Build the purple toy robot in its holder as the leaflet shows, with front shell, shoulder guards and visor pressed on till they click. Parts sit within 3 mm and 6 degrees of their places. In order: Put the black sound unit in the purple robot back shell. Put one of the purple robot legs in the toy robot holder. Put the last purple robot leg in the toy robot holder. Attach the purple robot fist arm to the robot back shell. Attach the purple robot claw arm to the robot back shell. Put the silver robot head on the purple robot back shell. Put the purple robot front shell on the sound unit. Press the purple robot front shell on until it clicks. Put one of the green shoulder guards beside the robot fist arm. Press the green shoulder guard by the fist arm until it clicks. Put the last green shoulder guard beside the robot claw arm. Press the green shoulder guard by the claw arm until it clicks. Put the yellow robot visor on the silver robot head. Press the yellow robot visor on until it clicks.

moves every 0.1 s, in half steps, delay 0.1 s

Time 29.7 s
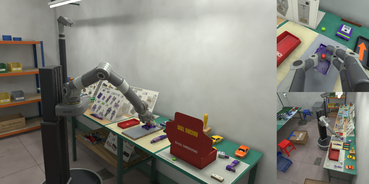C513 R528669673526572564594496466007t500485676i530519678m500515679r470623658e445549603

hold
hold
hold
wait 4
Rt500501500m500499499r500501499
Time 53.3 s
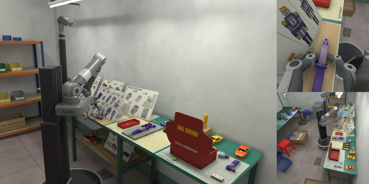C513 R407677733549580465440502420024t500476677i530625657m500524679r470625657e416541720

Rt500520491i500493506m500468485r500493506
R500494500t500523490i500493506m500465483r500493506
R500482498i500492506m500465483r500492506
R500462498i500492506r500492506e501474478
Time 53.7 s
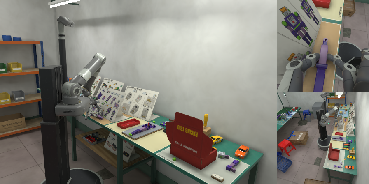C513 R407676733549580465440502420020t500478675i530619662m500522678r470619662e416541719

R500440500i500492506r500492506
R498424500i500492505r500492505
R498416500i500492505r500492505
R500414500
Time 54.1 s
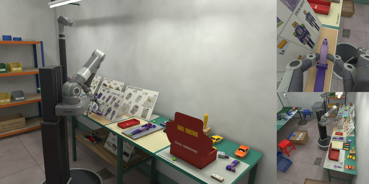C513 R407664733549580465440502420020t500479675i530610669m500522678r470609669e415531712

R500414498i500493504r500493504
R500414498
R500414500e475454443
R500422500i500497501r500497501
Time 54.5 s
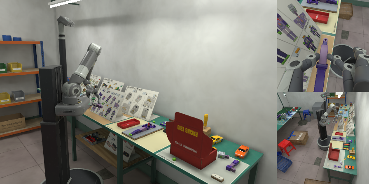C513 R407645733549580465440502420020t500479675i530601674m500522678r470601674e409518699

R500438500
R500460500i500497501m500464483r500497501
R500482500i500496501r500496501
R502496500
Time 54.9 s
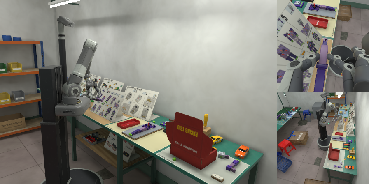C513 R407631733549580465440502420020t500479675i530598675m500522678r470598675e404511689

hold
R500500500
hold
hold
B500500498
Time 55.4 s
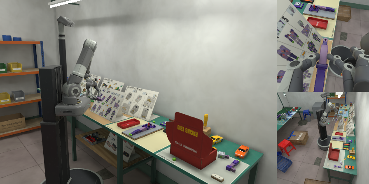C513 R407630733549580465440502420020t500479675i530594676m500522678r470594676e403511689

B500500490
B500500478
R502500498 B500500466
B500500456
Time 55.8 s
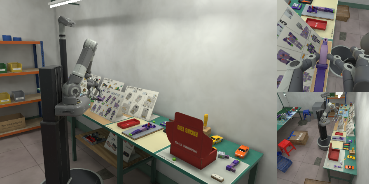C513 R411630731548580463436502423020t500479675i530594676m500522678r470594676e405511688

B500500447
B500500438
B500500432
R502500498 B500500428
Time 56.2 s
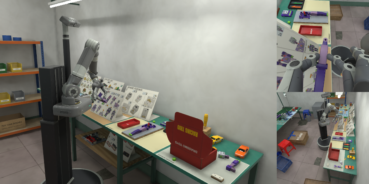C513 R424631720540580455424502435020t500479675i530594676m500522678r470594676e410511680

B500500425
B500500423
R500498500 B500500424
B500500426
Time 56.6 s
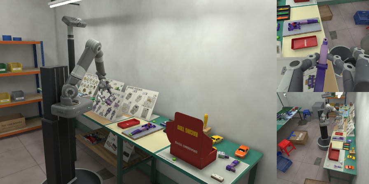C513 R438631703529580447411502455020t500479675i530594676m500522678r470594676e415511667

B500500431
B500500437
B500500444
R498500501 B500500454
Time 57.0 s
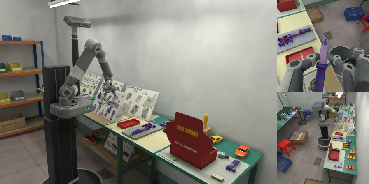C513 R447630686517580442403502474020t500479675i530594676m500522678r470594676e417510655

B500500464
B500500474
B500500486
R498500501 B498500496
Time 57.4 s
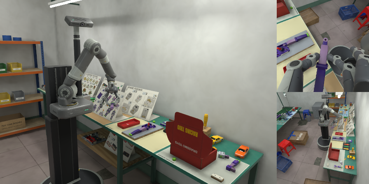C513 R450630677511580441401502484020t500479675i530594676m500522678r470594676e417510648

B490500500
B479500501
B468500501
B458500500
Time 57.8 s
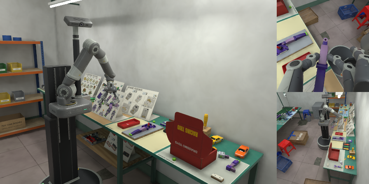C513 R446631681511580441401502484020t500479675i530594676m500522678r470594676e414511651

B449500499
R498498501 B442500500
B438500500
B436500499
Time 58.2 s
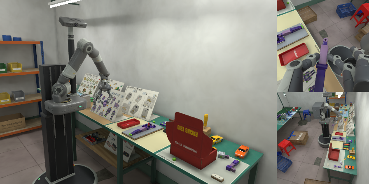C513 R429630698511580441401502484020t500479675i530594676m500522678r470594676e399511667

R500500500 B436500499
B438500500
B443500500
B450500499
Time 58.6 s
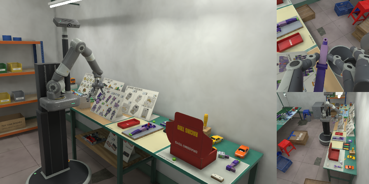C513 R410630719511580441401502484020t500479675i530594676m500522678r470594676e379511687

B458500499
B467500500
B478500500
B490500500
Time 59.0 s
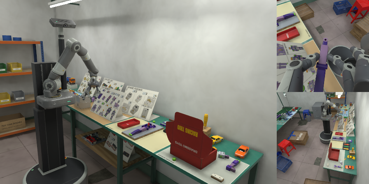C513 R398630731511580440401502484020t500479675i530594676m500522678r470594676e366511701

B498500504
B501500514
B501500526
B500500538
